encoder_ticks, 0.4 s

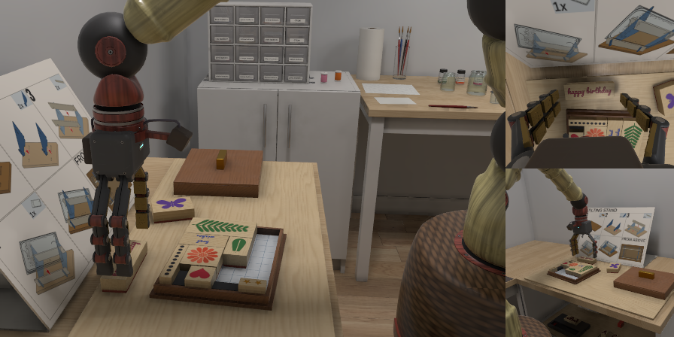R joints -16 22 16 88 0 54 14, 624 167 851, 0 0 -100, 3 -100 0, 119. Torso joints 50. Camera 388 786 1216, 9 -93 -36, -99 -11 1
1869,2294,2232,3050,2045,2660,2209,119,50

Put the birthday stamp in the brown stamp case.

1873,2302,2239,3052,2057,2643,2198,102,50
